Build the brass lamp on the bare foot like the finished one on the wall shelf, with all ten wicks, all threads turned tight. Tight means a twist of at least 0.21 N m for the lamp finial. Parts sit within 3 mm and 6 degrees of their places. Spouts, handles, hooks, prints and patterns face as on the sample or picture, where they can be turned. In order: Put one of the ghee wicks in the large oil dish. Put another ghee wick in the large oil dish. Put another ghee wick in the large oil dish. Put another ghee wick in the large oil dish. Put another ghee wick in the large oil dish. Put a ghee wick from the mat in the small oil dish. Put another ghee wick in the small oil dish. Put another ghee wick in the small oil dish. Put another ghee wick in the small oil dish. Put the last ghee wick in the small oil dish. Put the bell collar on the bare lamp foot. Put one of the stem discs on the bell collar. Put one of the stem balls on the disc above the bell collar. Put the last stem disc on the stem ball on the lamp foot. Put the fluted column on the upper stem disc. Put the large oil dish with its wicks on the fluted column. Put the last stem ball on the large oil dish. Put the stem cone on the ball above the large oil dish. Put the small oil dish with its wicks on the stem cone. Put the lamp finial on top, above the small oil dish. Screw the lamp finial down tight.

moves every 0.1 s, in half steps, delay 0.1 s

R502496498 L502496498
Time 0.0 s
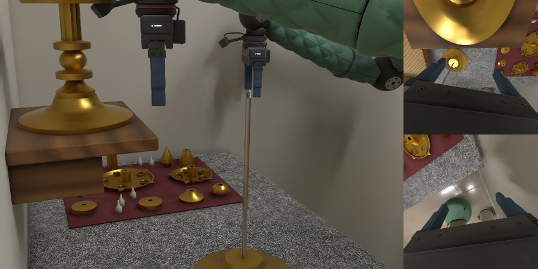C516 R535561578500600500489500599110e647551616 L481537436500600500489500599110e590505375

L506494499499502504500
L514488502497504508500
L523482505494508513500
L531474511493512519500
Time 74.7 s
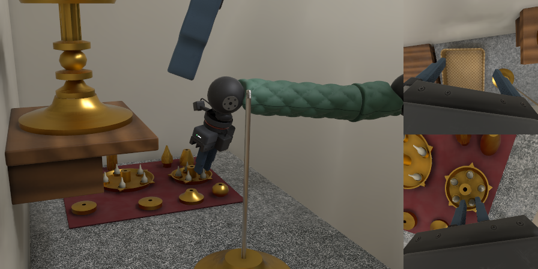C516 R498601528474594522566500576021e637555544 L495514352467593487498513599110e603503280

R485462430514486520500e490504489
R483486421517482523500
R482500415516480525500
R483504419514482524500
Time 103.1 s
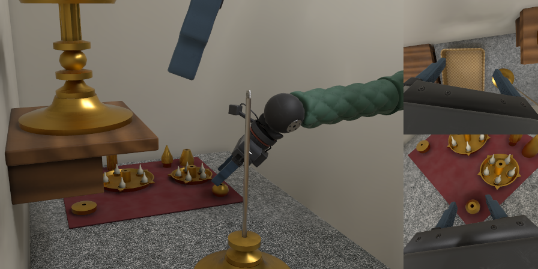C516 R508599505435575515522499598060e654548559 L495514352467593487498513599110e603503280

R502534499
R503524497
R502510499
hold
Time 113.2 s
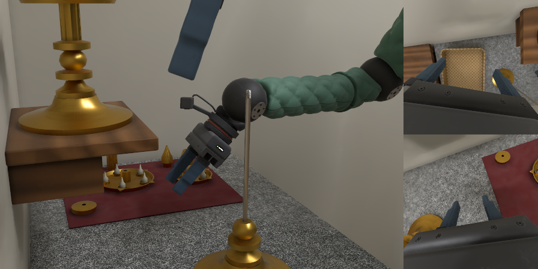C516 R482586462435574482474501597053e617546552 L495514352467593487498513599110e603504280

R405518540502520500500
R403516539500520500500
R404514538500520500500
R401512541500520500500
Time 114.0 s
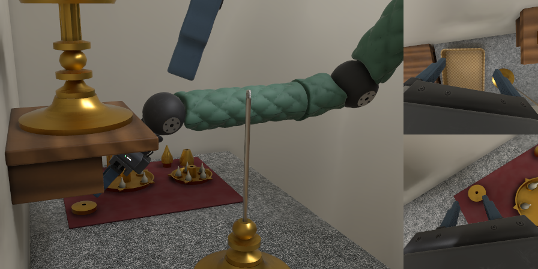C516 R441594479434575501501500600053e594546533 L495514352467593487498513599110e603504280

R459504516500510502500
R475500510502506500500
R490498506
hold
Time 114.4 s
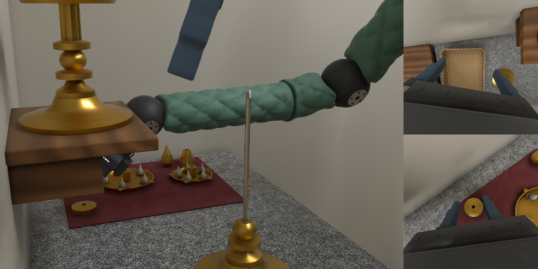C516 R432596482433574505507500600053e587544527 L495514352467593487498513599110e603504280

hold
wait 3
R500496498
Re484492492
R502496499
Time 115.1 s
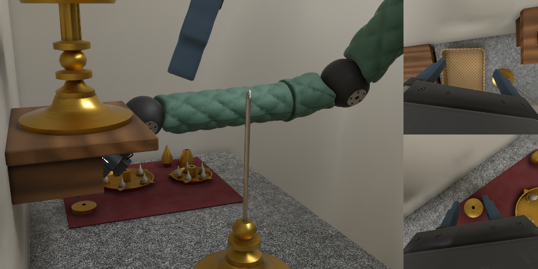C516 R432596482433574505507500600053e587544526 L495514352467593487498513599110e603504280

hold
hold
R502496499500500500515
hold
hold
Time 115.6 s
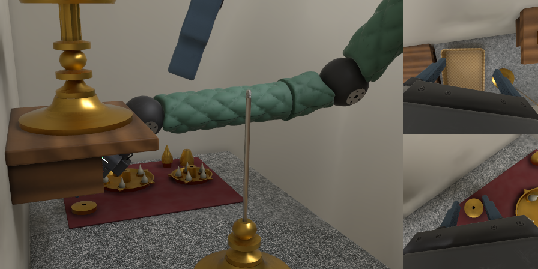C516 R432596482433574505507500600053e586543527 L495514352467593487498513599110e603503280

hold
hold
hold
R502504500
R502520500
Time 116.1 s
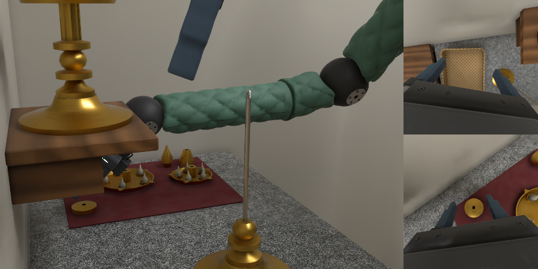C516 R432596482433574505507500600068e586543527 L495514352467593487498513599110e603503280

R502534499
R504542499
R504536501
R502526500
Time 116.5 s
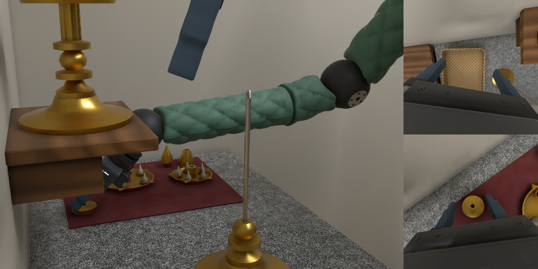C516 R432604482434575505507500600068e587544524 L495514352467593487498513599110e603504280

R502514500
hold
hold
hold
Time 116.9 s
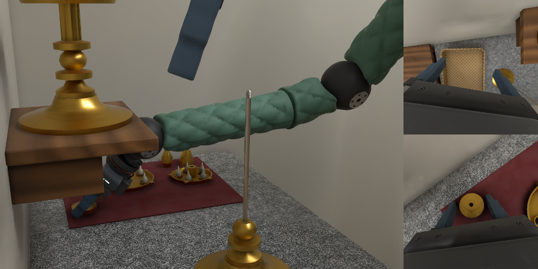C516 R432607482433574505507500600068e587545523 L495514352467593487498513599110e603503280

hold
R502498500500500500460
R502498499500500500460
R502496499500500500460
R502496499500500502460
R502496500500500502490
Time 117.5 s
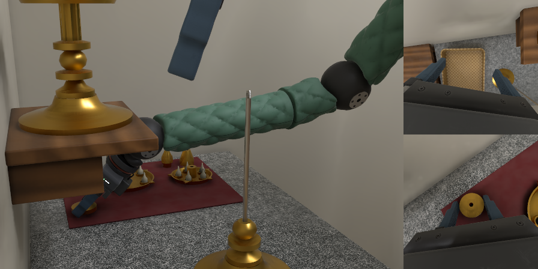C516 R432607482434575505507500600053e587545523 L495514352467593487498513599110e603503280

R502496500500500500490
R502492500500500500490
R509476498
R520454495500498500500
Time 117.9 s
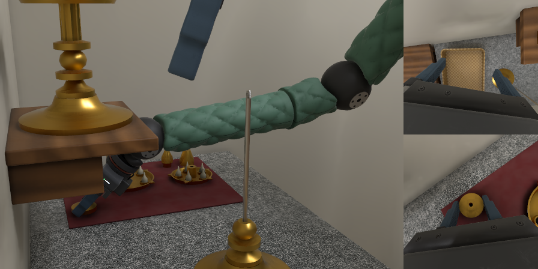C516 R432607482433574505507500600053e587545523 L495514352467593487498513599110e603504280

R544436490500492500500
R570428485500486500500e534498554
R590430479500484500500e544498561
R597432477500482500500e548498562
